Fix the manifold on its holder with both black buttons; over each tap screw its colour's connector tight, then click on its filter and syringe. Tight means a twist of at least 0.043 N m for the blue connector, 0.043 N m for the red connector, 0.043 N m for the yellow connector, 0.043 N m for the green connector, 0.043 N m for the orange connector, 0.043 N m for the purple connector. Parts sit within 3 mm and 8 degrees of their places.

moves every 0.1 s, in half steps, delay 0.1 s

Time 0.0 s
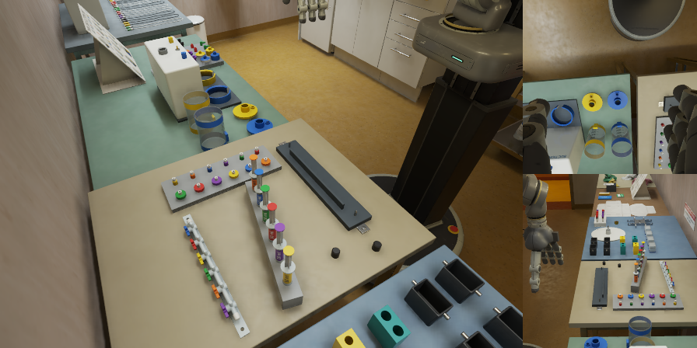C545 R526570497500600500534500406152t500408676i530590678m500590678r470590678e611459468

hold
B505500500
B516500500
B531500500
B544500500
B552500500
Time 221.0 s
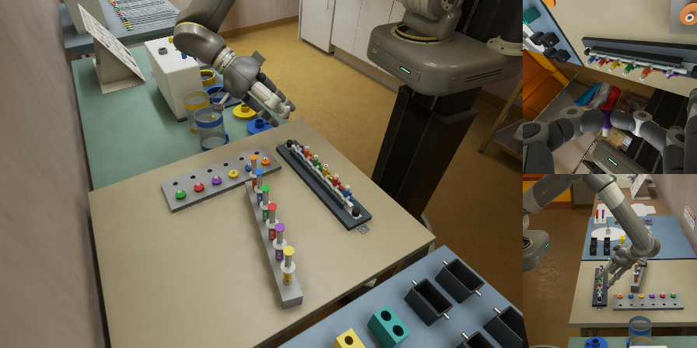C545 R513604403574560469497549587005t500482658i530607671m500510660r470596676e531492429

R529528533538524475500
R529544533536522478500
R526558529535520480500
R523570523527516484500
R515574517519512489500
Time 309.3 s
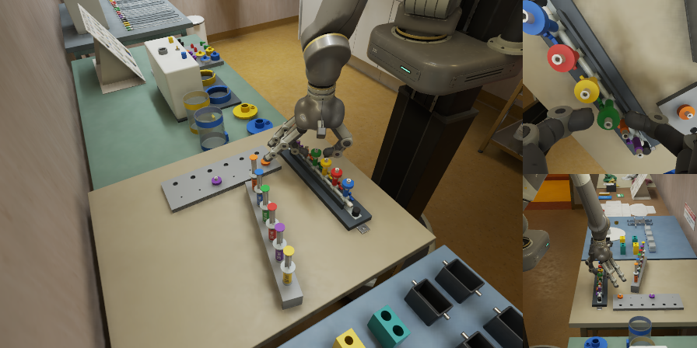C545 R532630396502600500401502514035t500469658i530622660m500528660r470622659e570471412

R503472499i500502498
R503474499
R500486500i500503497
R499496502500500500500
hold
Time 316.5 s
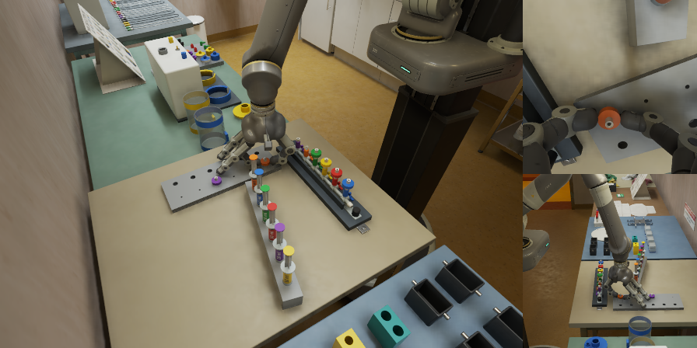C545 R498646406500600500400500494024t500474658i530624657m500522660r470625657e542488414

Rt500502499i500497503m500495498r500496503
Rt500504497i500493506m500492496r500493506
Rt500505497i500493506m500491495r500492506
R500492500t500507497i500492506m500490496r500492506
R502478501i500492506r500492506
R503460499i500492506r500492505
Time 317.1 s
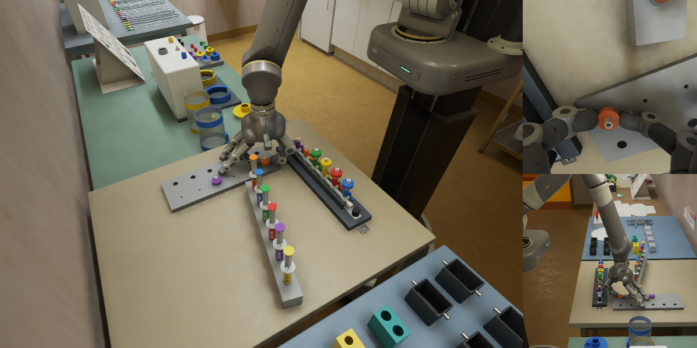C545 R498645406500600500400500494022t500475657i530616664m500520659r470615664e543487414

R506442499i500492505r500492505
R514428500i500492505r500492505
R532418499i500492505r500492505
R554428497i500492505r500492504
R576454497r500492504
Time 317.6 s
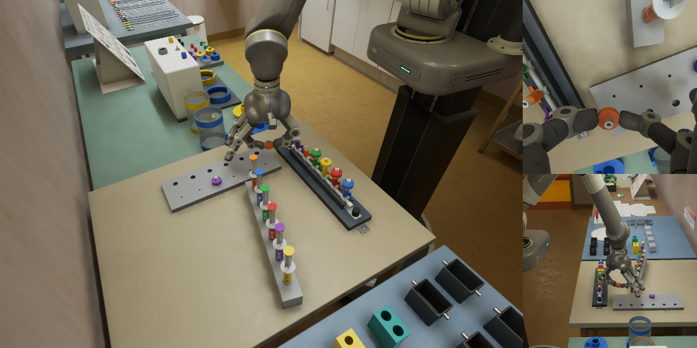C545 R502628406499600500400499493022t500475657i530605671m500520659r470605671e555476418

R583480497r500493504
R576496497
R562508497
R549518499499502497500
R532522499
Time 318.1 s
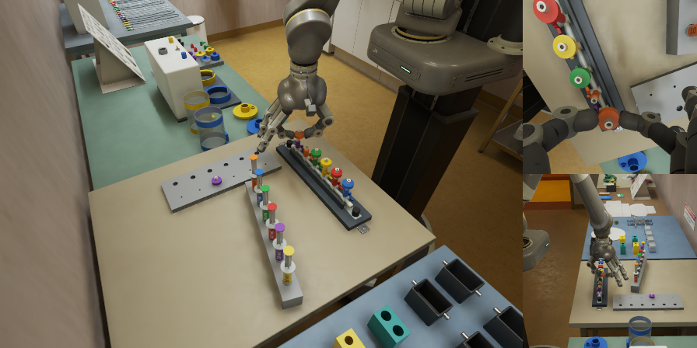C545 R524623405499600500400499494022t500475657i530600675m500520659r470595676e569467420

R513522499
R503516499
hold
hold
hold
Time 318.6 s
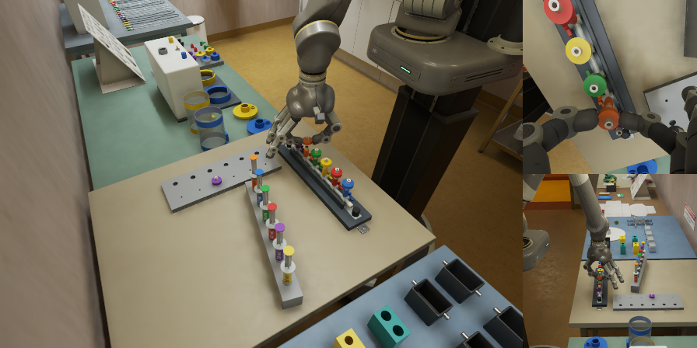C545 R527627405500600500400500494022t500475657i530600675m500520659r470595676e566469419

R500502500498500503500
R501506503497500508500
R501508503
R502508501499500504500
R500510500
